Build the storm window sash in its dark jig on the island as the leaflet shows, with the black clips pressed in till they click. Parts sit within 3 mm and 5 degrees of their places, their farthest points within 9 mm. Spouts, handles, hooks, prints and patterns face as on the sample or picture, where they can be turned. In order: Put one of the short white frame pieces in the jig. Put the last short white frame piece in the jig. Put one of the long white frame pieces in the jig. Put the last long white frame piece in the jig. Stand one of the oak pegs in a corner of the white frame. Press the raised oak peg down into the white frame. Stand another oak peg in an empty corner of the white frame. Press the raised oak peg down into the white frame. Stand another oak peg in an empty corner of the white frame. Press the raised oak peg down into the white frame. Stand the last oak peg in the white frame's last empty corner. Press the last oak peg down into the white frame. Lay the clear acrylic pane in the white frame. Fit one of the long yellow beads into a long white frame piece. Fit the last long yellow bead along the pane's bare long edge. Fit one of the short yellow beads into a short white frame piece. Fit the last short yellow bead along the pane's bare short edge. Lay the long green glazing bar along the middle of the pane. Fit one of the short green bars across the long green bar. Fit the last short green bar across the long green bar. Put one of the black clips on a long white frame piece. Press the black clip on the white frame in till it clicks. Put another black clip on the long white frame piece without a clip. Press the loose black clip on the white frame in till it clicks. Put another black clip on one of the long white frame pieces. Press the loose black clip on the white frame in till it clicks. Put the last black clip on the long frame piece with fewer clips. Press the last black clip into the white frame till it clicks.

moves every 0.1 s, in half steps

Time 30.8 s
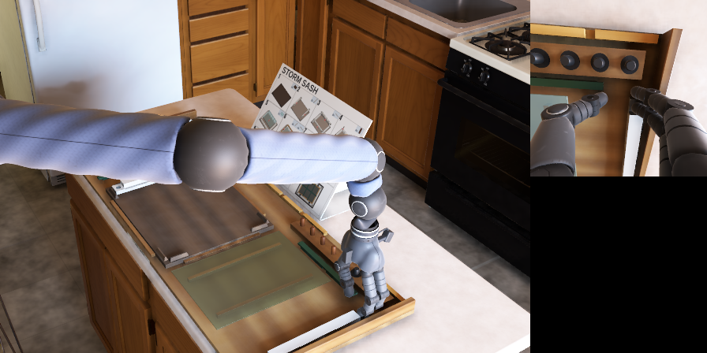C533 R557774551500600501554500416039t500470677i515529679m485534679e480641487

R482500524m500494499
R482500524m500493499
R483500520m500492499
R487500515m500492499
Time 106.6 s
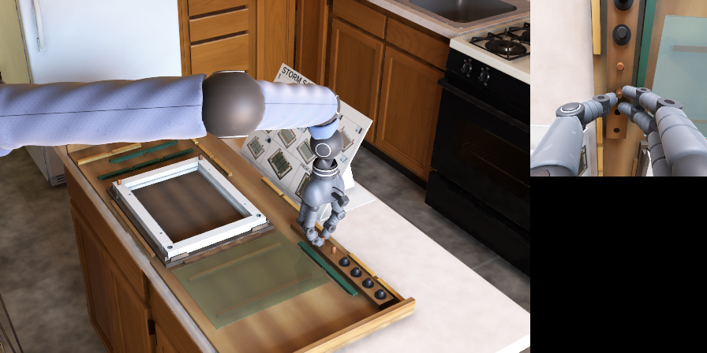C533 R540771606500600501415501448004t500486677i515515678m485509678e486637521

Rt500507497i500494498m500496498
Rt500514494i500489496m500493496
Rt500518492i500485494m500490494
Rt500515493i500485494
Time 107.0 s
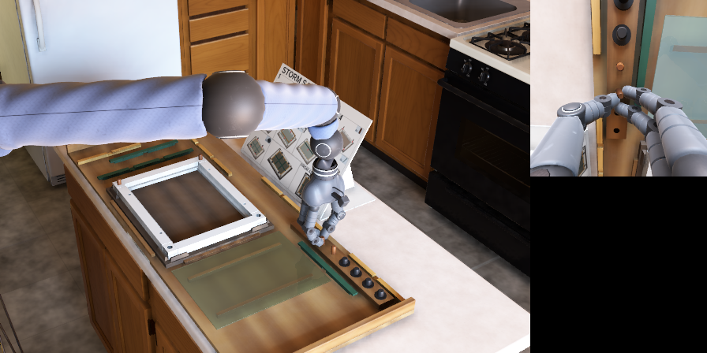C533 R540771606500600501415501448000t500491675i515515678m485503675e486637521

Ri500484494
Rt500513494m500495498
hold
hold
R497486500
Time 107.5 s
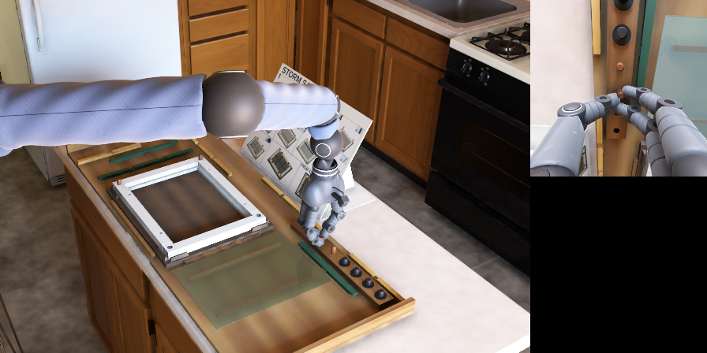C533 R540771606500600501415501448000t500491675i515515678m485503675e486637521

R496470499
R488448499
R477434498499500502500
R445444494e494472481
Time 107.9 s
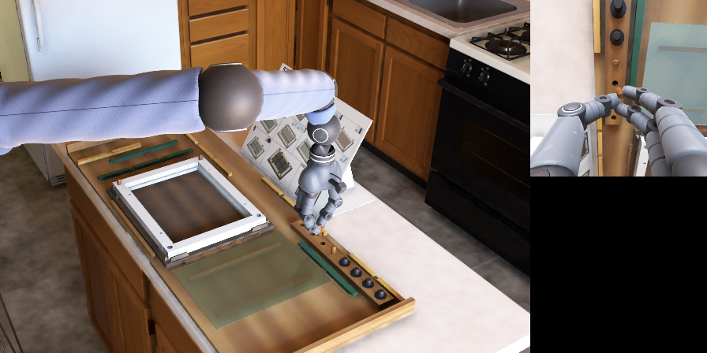C533 R537762605500600501415501448000t500491675i515515678m485503675e485632518

R413466491496500502500e493476475
R397484492496500502500i500483493
R393494491496500502500
R389500488495500504500
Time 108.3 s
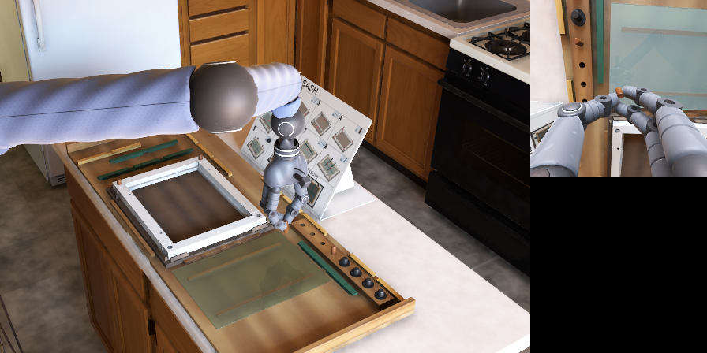C533 R513757603500600498415499448000t500491675i515515678m485503675e483628510

R391500490496500505500e497500483
R391498490496500505500e498500486
R390496491495500504500e499500492
R388498490e499504494
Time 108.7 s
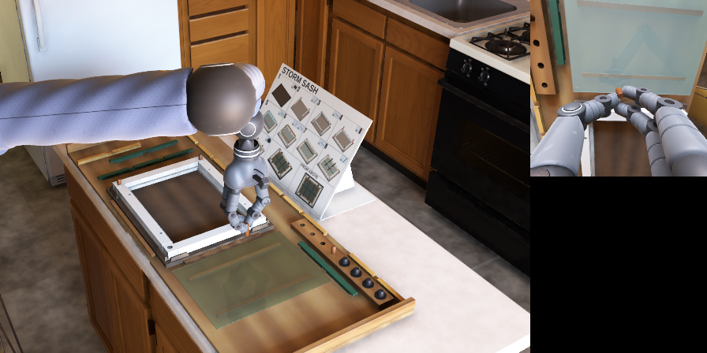C533 R489757600498600496415496448000t500491675i515515678m485503675e483627506

R390498491496500505500e500504493
R390498491496500505500e502504501
R390500491496500505500e502504504
R390500491495500504500e505506511
